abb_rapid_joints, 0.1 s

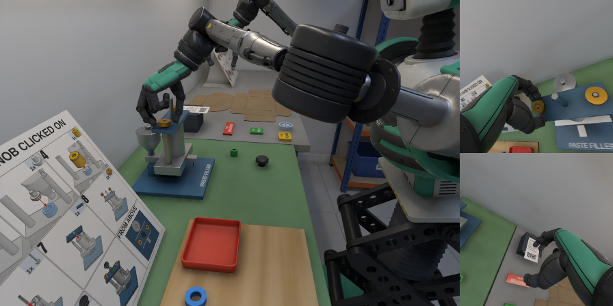R joints 105 50 -62 97 -112 95 -137, 585 -227 273, 0 0 -100, 100 -6 0, 60, tips 15 9 124, 24 84 126, 6 84 125, -10 40 67, -21 39 60. L joints 121 29 -97 84 70 -88 79, 637 119 196, 0 0 -100, -90 -43 0, 36, tips 15 -22 124, 23 -73 125, 6 -74 125, -10 -40 62, -22 -40 55. Torso joints 181. Base. Camera 358 685 422, 19 -87 -46, -98 -22 2
T_ROB_R: MoveAbsJ [105.4,50.1,-61.7,97.0,-112.1,95.3,-136.6], vmax, fine, tool0;
T_ROB_R: g_MoveTo 60.0;
T_ROB_R: Set_thumb [15.0,9.3,124.4];
T_ROB_R: Set_index [23.6,84.3,125.6];
T_ROB_R: Set_middle [6.1,84.2,125.2];
T_ROB_R: Set_ring [-9.9,40.3,66.5];
T_ROB_R: Set_little [-21.3,39.1,60.1];
T_ROB_L: MoveAbsJ [121.0,28.8,-96.8,83.8,70.0,-88.0,79.5], vmax, fine, tool0;
T_ROB_L: g_MoveTo 36.3;
T_ROB_L: Set_thumb [15.2,-21.9,123.8];
T_ROB_L: Set_index [23.3,-73.0,125.4];
T_ROB_L: Set_middle [6.4,-73.5,125.1];
T_ROB_L: Set_ring [-9.7,-39.9,62.0];
T_ROB_L: Set_little [-21.6,-39.6,55.1];
Set_torso [180.8];
Set_base [0.0,0.0,0.0];

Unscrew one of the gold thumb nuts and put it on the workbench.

T_ROB_R: g_MoveTo 60.4;
T_ROB_R: Set_thumb [15.1,8.9,124.4];
T_ROB_R: Set_index [23.5,84.5,125.6];
T_ROB_R: Set_middle [6.0,83.9,125.3];
T_ROB_R: Set_ring [-9.9,40.3,66.6];
T_ROB_R: Set_little [-21.0,39.1,60.2];
T_ROB_L: MoveAbsJ [117.6,37.6,-92.1,88.7,73.7,-73.6,51.7], vmax, fine, tool0;
T_ROB_L: g_MoveTo 36.6;
T_ROB_L: Set_thumb [15.2,-21.5,123.8];
T_ROB_L: Set_index [23.2,-73.3,125.3];
T_ROB_L: Set_middle [6.5,-72.6,125.1];
T_ROB_L: Set_ring [-9.7,-40.5,64.1];
T_ROB_L: Set_little [-20.7,-38.6,57.6];
Set_base [0.0,0.1,0.0];
